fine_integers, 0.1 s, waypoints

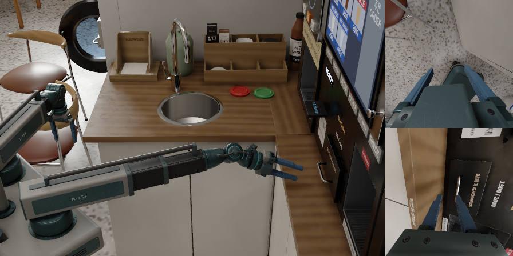R 761 -576 914, 67 -66 -36, 25 -26 93, 35. L 409 397 760, 0 0 -100, 53 -85 0, 80. Camera -365 -1300 1959, 56 62 -55, 73 -68 -3
76079,-57568,91352,18216,7551,5299,3502,40858,39673,76049,30157,8701,-71,8000

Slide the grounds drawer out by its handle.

78880,-60547,91356,18270,7576,5220,3502,40869,39680,76095,30179,8532,28,8000
